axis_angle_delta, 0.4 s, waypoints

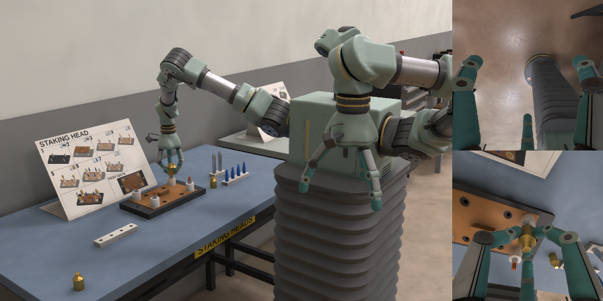R 76 -690 94, -1 0 -100, -98 20 1, 20, tips 0 -18 145, 16 9 145, -16 9 145. L 486 229 366, 0 0 -100, 51 -86 0, 142, tips 0 82 147, 71 -41 147, -71 -41 147. Base. Camera 1261 570 698, -74 -61 -30, -63 78 -2

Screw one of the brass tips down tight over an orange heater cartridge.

right position: 0.0 0.0 -1.1; gripper: 0.5; thumb: 0.0 1.8 -0.9; index: -1.9 -1.4 -1.2; middle: 2.0 -1.6 -1.4
left position: 0.0 0.0 0.0; rotation: -0.69 -0.72 0.00 0.1
base: 0.0 0.0 0.0
